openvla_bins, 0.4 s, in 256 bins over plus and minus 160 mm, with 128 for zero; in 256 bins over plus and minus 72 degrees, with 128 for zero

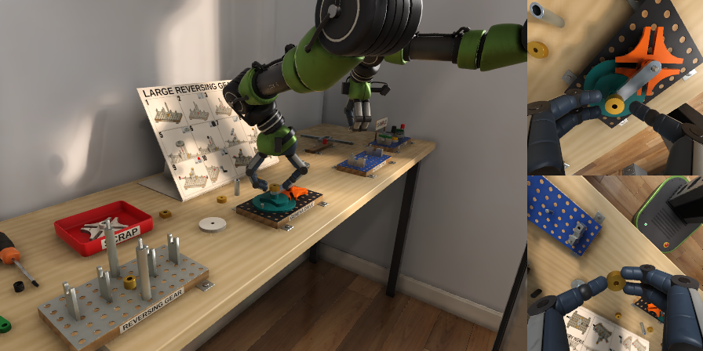R 254 -127 998, -2 94 35, 12 35 -93, 16, tips 0 -18 129, 12 15 130, -12 16 131. L 26 32 830, -3 94 35, 100 1 5, 34, tips 0 26 130, 12 -25 131, -12 -25 131. Base. Camera 1177, 2 -94 -35

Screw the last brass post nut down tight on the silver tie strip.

128 128 128 128 128 128 3 128 128 128 128 128 128 128 128 128 127 128 128 129 43 96 65 128 126 128 128 130 128 128 130 128 128 128 128
